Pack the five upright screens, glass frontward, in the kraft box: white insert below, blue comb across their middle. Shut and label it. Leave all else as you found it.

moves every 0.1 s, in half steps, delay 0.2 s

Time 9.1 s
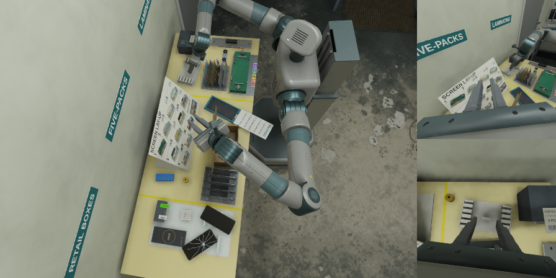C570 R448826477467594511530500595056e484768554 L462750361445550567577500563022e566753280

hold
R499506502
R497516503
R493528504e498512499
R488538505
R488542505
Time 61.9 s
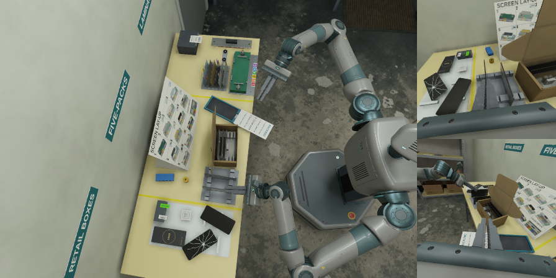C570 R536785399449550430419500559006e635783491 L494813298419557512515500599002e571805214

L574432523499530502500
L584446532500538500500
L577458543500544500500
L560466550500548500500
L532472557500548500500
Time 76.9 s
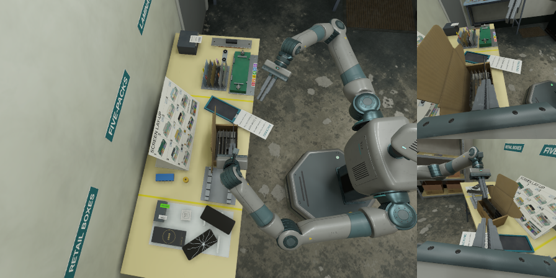C570 R536785399449550430419500559006e635783491 L503803349505570572600500493002e556792249

L503558497
L502550499
L502540499
L502534499
L501526498
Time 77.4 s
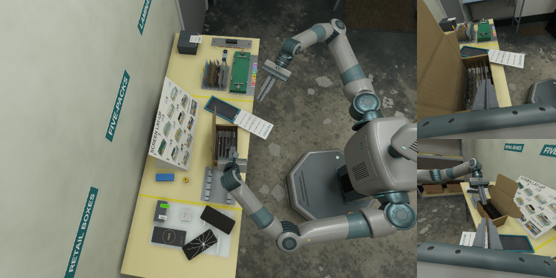C570 R536785399449550430419500559006e635783491 L504816349506569572600500492002e558800247

L501520498
L502514499
L502508499
hold
hold
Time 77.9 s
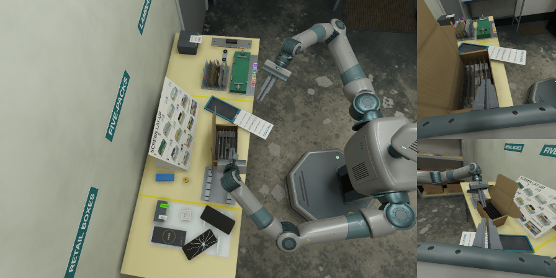C570 R536785399449550430419500559006e635783491 L504821349506569572600500492002e558804246

hold
L502498499500500500510
L502498499500500500506
L502492499
L502484499
L501472496500498500500
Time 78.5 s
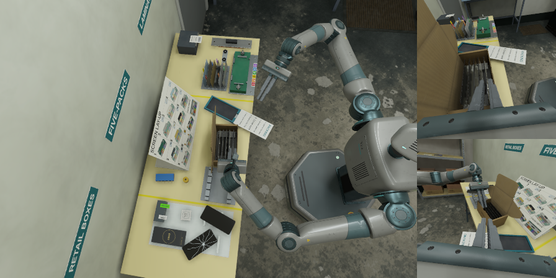C570 R536785399449550430419500559006e635783491 L504821349506569572600500492007e558804246

L500462492
L499454483500492500500
L494450471502486501500
L488454455502478501500
L482464439502470501500
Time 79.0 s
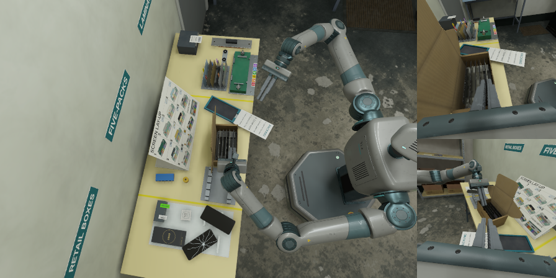C570 R536785399449550430419500559006e635783491 L503816348505569572600500494006e558801246

L478474425500462500500
L474480416502458501500
L474486409502454501500
L472488407502454501500
L470490408502454501500
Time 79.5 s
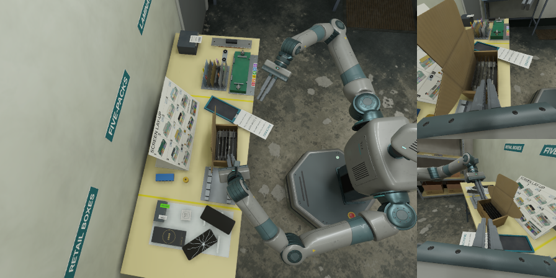C570 R536785399449550430419500559006e635783491 L499809336489569571599500515006e561799233

L467492412502454501500
L462494414502454501500
L457498417500454500500
L454500422499452502540
L452502428499452502540
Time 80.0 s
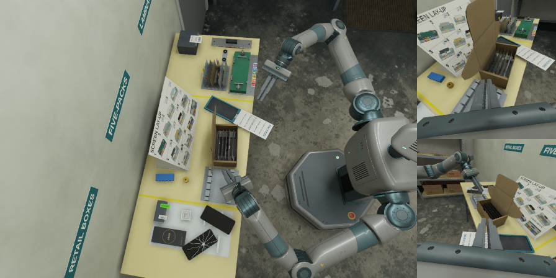C570 R536785399449550430419500559006e635783491 L492808318466568565588500547006e567799218

L453504432501452502540
L456506435502454501500
L457506438502454501500
L459508440502454501500
L461506445499456502500
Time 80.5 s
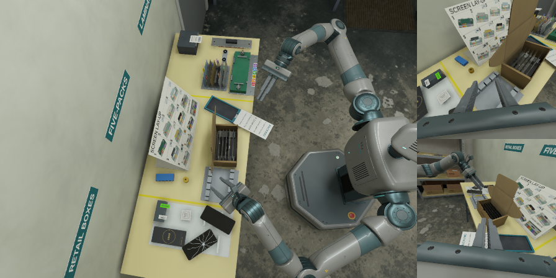C570 R536785399449550430419500559006e635783491 L482809303446568550568500573050e570798212

L467506449499460502500
L472504459499466502500
L480504467500474500500
L488502478500482500500
hold
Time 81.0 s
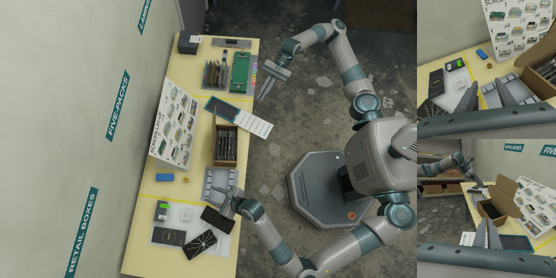C570 R536785399449550430419500559006e635783491 L474810293433567532543500590050e571798211

hold
hold
hold
B501500500
B506500499
B515500496
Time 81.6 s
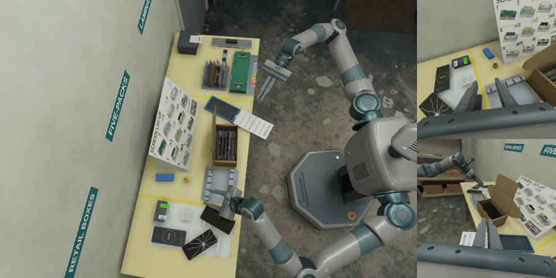C570 R536785399449550430419500559006e635783491 L473811290431567527536500593050e570798212

B526499493
B536499491
B544499490
B550499488
B554499486
